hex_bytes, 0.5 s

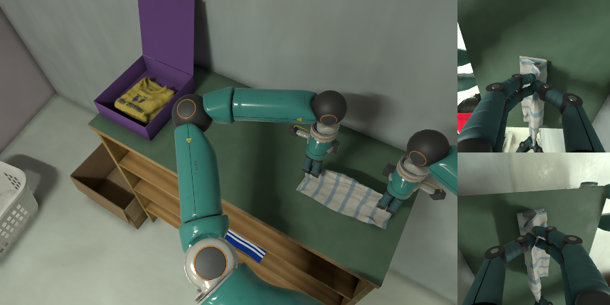R 346 820 385, -1 100 1, -54 0 -84, 0, tips 0 -5 143, 12 6 144, -12 7 145. L 181 813 484, 2 100 -1, 54 0 84, 0, tips 0 4 142, 12 -5 144, -12 -5 144. Base. Camera 1758, -5 83 55, 100 6 0

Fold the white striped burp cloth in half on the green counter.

7FD79A8467E37FC7FEFFF8008008008008008008008008007FC86984E800800800FF0800800800800800800800800800800800800
